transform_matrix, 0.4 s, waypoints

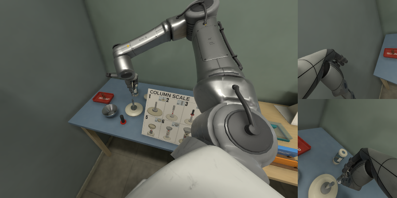R 584 -292 205, 0 -1 -100, 70 -71 1, 13, tips 16 35 135, 26 63 137, 7 64 135, -11 46 60. L 642 207 473, 0 0 -100, -100 0 0, 104, tips 9 10 133, 25 -112 135, 6 -113 135, -11 -113 131. Base. Head -39 44. Camera 119 -51 612, 55 -46 -70, -64 -77 0
right matrix: 0.710 0.704 0.001 0.584 0.704 -0.710 -0.006 -0.292 -0.004 0.005 -1.000 0.205; gripper: 0.013; thumb: 0.016 0.035 0.135; index: 0.026 0.063 0.137; middle: 0.007 0.064 0.135; ring: -0.011 0.046 0.060
left matrix: 0.000 -1.000 -0.002 0.642 -1.000 0.000 0.000 0.207 0.000 0.002 -1.000 0.473; gripper: 0.104; thumb: 0.009 0.010 0.133; index: 0.025 -0.112 0.135; middle: 0.006 -0.113 0.135; ring: -0.011 -0.113 0.131
base: 0.000 0.000 0.000
head: -0.689 0.768

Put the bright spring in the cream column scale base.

right matrix: 0.620 0.785 0.006 0.586 0.785 -0.620 0.001 -0.284 0.005 0.004 -1.000 0.147; gripper: 0.000; thumb: 0.015 0.051 0.130; index: 0.024 0.053 0.133; middle: 0.007 0.058 0.133; ring: -0.011 0.045 0.061
left matrix: 0.000 -1.000 -0.001 0.642 -1.000 0.000 0.000 0.206 0.000 0.001 -1.000 0.473
